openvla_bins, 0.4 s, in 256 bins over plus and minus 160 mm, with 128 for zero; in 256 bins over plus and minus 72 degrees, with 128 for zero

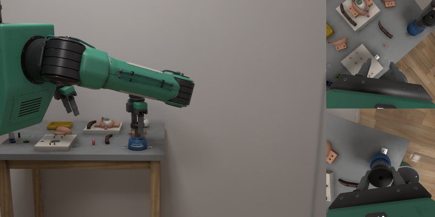R -108 85 1728, -1 98 22, 44 20 -88, 58. L -379 11 1712, 26 87 42, 64 17 -75, 55. Base. Camera 1355, 0 -97 -22

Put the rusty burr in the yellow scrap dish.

128 127 127 129 55 111 112 128 128 128 128 128 128 127 128 128 128
